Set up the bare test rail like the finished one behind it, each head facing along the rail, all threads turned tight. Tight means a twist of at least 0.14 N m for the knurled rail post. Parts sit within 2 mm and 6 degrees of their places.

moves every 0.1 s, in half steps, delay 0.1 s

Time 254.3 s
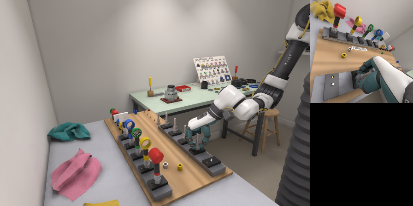C519 R537599401500600500403500525014t515531624i524559625m506560625r490542556l478542551e626565443

R504498501500572500500
R504496501499598498500
R504498499499612498500
R504496499501604497500
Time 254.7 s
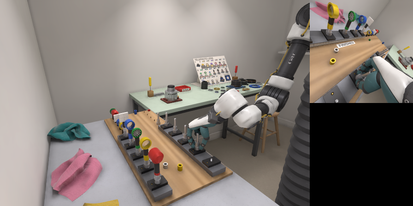C519 R537599401499600499430500571014t515531624i524559625m506560625r490542556l478542551e623564430

R504496501502572499500
R504496501502540499500
R506496500499524498500t500512497m500492497r500501500
R504496499499520498500
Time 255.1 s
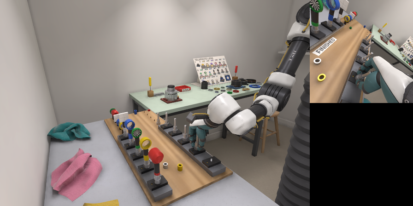C519 R537599401499600500468499595014t515530624i524559625m506559625r490542556l478542551e615558419

R504496499499520498500
R506496498500518500500
hold
hold
